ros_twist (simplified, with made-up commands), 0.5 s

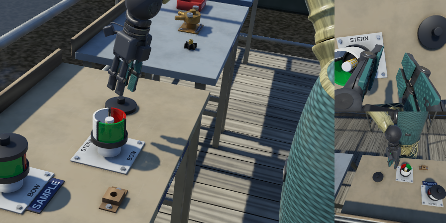R 646 -114 153, 19 2 -98, -39 -91 -10, 35. Camera 272 935 722, 20 -84 -50, -96 -27 8

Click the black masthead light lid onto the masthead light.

twist: {linear: {x: 0.068, y: -0.220, z: -0.076}, angular: {x: -0.22, y: -0.27, z: 0.77}}
gripper: {position: 0.080}
